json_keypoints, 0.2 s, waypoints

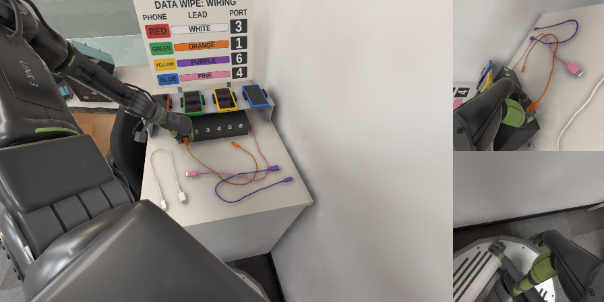R 43 -219 411, 13 57 -81, 9 -82 -57, 96, tips 15 -12 123, 21 106 124, 4 106 125, -13 107 122, -28 104 102. L 373 456 924, 18 11 -98, -64 77 -3, 4, tips 16 -34 124, 16 -61 126, 7 -46 63, -10 -43 56, -22 -42 50. Base. Head 37 50. Camera 81 47 1433, 52 38 -77, 60 -80 0
{"right": {"points": [27.5, -288.0, 508.2, 37.4, -171.6, 444.0, 47.9, -266.6, 378.3], "thumb": [15.0, -12.1, 123.1], "index": [21.1, 105.7, 124.2], "middle": [4.0, 106.4, 125.3], "ring": [-12.5, 106.7, 121.6], "little": [-28.1, 104.4, 102.2]}, "left": {"points": [351.7, 442.5, 1041.2, 365.6, 465.5, 923.6, 381.1, 446.7, 924.2], "thumb": [15.8, -33.9, 124.4], "index": [15.7, -60.8, 125.9], "middle": [6.8, -45.7, 62.9], "ring": [-10.3, -43.3, 55.9], "little": [-21.7, -42.0, 50.2]}, "base": [0.0, 0.0, 0.000], "head": [0.639, 0.873]}

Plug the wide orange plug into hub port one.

{"right": {"points": [26.8, -288.0, 508.1, 37.4, -171.6, 444.2, 47.8, -266.4, 378.3], "thumb": [14.9, -12.0, 123.1], "index": [21.1, 105.6, 124.2], "ring": [-12.6, 106.7, 121.6]}, "left": {"points": [353.9, 446.5, 1041.2, 369.1, 468.3, 923.8, 381.9, 452.9, 924.3], "thumb": [20.0, -70.0, 106.4], "index": [23.0, -24.8, 106.9], "middle": [6.7, -44.9, 62.5], "ring": [-10.7, -42.8, 55.6], "little": [-21.6, -41.9, 50.8]}, "base": [0.5, -0.1, 0.000], "head": [0.630, 0.871]}
